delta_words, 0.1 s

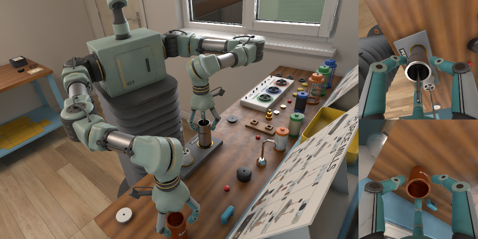R -76 586 381, 0 100 0, 52 0 85, 64, tips 0 -40 147, 35 20 146, -34 20 147. L 34 557 763, 1 100 0, 85 -1 -52, 56, tips 0 37 146, 32 -17 147, -30 -18 146. Base. Camera 680, -6 56 82, 99 11 0

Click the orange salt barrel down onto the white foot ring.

R left 1 down 6 near 1 tipaway 0 open 1t500500500i500500500m500500500 L right 0 open 6t500503500i503498500m497498500 B500500500
